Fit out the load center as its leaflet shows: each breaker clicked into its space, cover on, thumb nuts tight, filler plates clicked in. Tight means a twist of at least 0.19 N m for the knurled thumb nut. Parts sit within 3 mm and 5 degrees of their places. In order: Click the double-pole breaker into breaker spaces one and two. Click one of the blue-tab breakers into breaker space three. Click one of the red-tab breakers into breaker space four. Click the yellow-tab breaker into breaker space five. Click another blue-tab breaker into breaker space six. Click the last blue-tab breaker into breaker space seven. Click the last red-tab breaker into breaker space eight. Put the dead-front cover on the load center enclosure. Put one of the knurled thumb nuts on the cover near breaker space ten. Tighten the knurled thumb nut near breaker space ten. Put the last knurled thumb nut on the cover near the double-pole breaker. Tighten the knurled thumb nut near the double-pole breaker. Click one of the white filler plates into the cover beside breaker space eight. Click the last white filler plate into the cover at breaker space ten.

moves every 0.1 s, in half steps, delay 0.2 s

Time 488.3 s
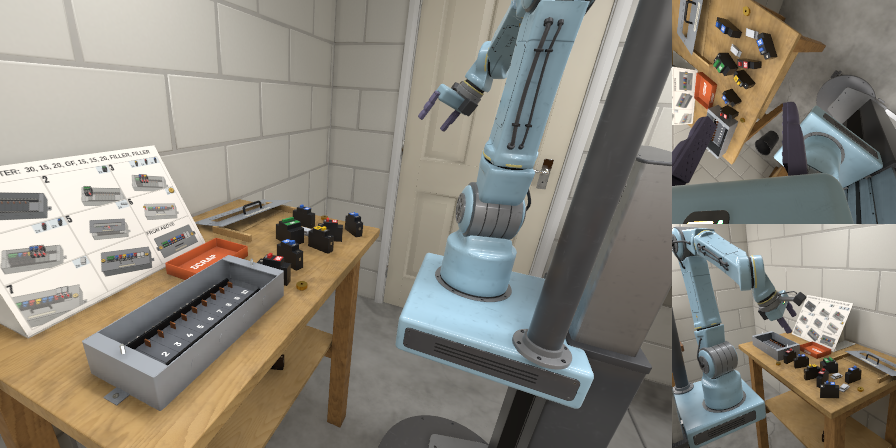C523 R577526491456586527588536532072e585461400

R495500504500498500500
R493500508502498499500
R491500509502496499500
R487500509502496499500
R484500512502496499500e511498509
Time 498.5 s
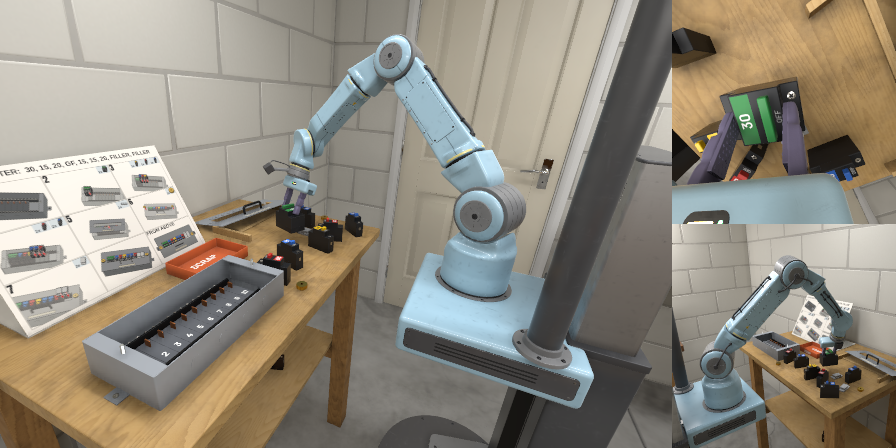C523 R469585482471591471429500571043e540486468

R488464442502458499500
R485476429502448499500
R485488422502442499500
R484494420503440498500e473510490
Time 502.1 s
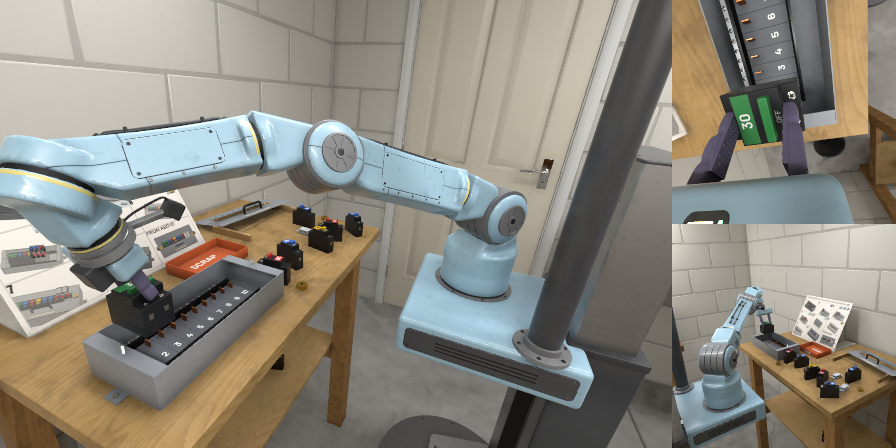C523 R438579354517591537591499460043e499530377

hold
hold
R501504502
R501510502
R503520500
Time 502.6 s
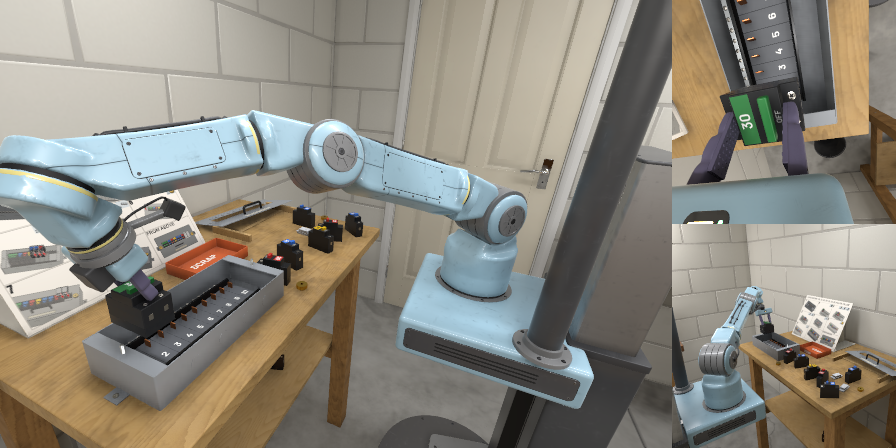C523 R438579354516591537591500460043e499530377

R502530499
R502536499
R500538500
R501536502
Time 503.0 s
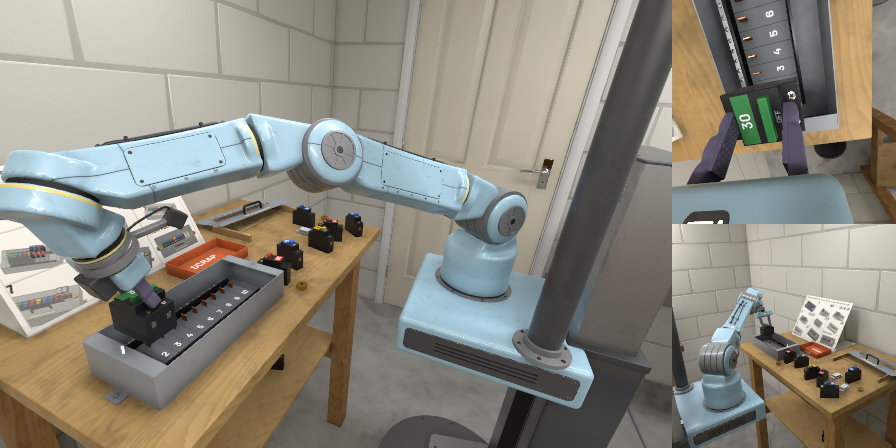C523 R439584354517591537591500459043e498531379

R500530500
R500526500e491512509
R500522500
R500520500
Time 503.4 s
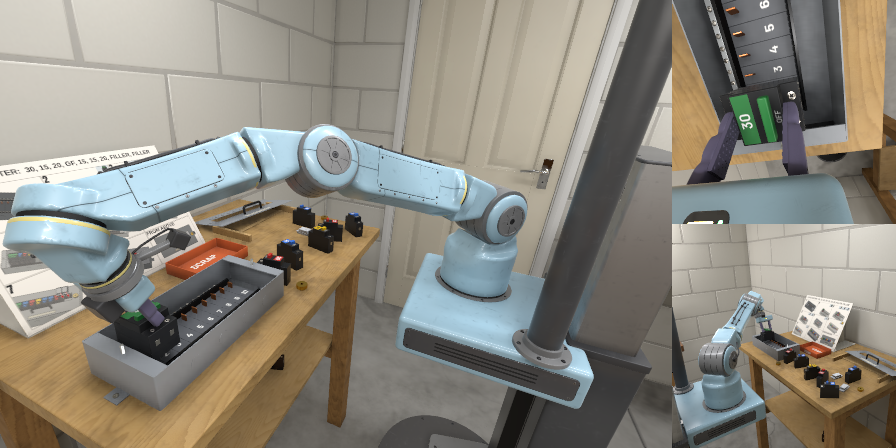C523 R439592354517591537591500460043e497534380

R502518499
R502516499
R500512500
R500510500
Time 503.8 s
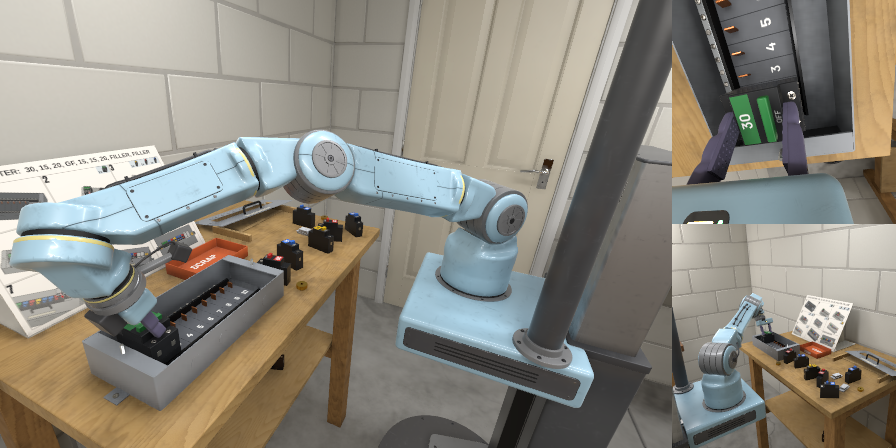C523 R439596354516591538591500459043e496535381

R500510500
R500508500
R500504500
R502502499
R502498499
hold
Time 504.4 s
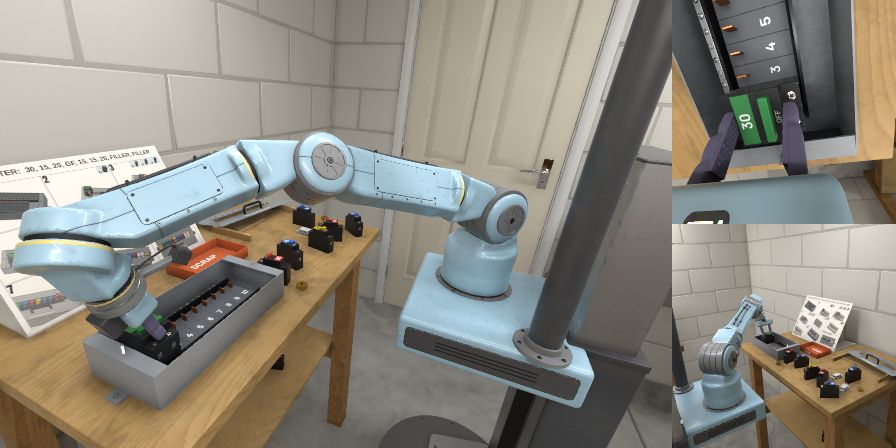C523 R439597354516591537591500459043e496535381

hold
R502500499500500500515
R502500499500500500507
R503500498
hold
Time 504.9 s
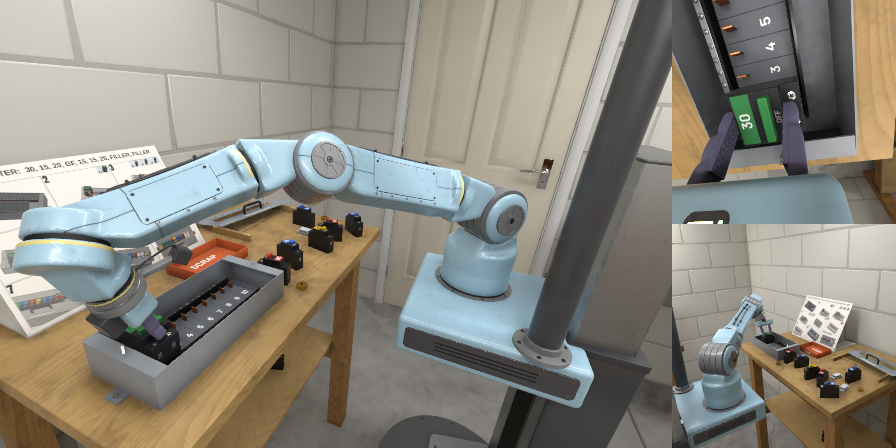C523 R439597354517591537591500459051e496535381

R500494500
R501486502
R500474503498502504500
R499466508497508510500
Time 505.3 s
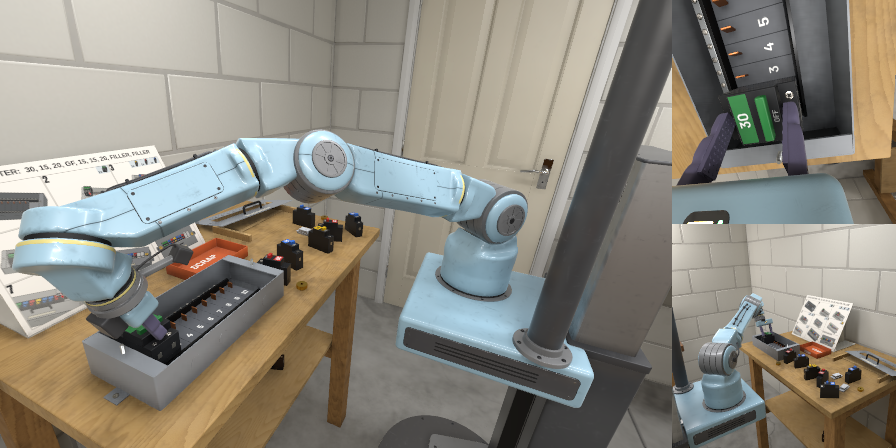C523 R439595354517591537591500460051e496534381

R497464517494516519500
R495468524491524529500
R494470529486530538500
R494476532481536541500
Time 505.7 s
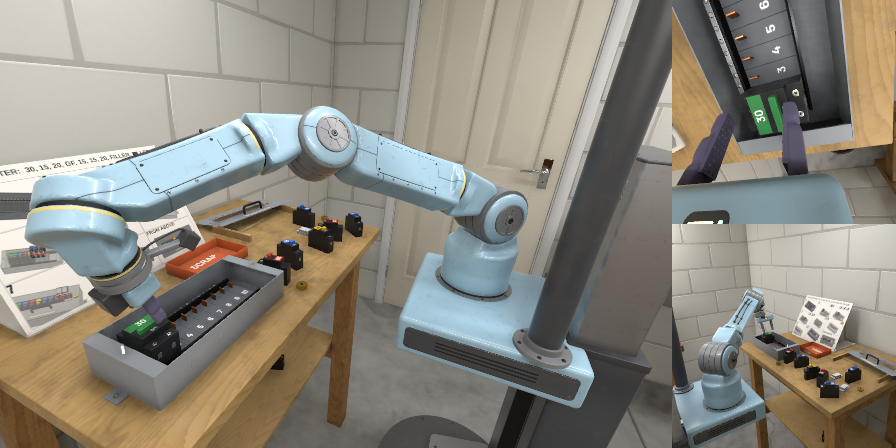C523 R438588357507594532586511449051e497522389

R493476535476540542500e517434591
R493478535475540540500
R493478535472540540500
R493476535469540540500
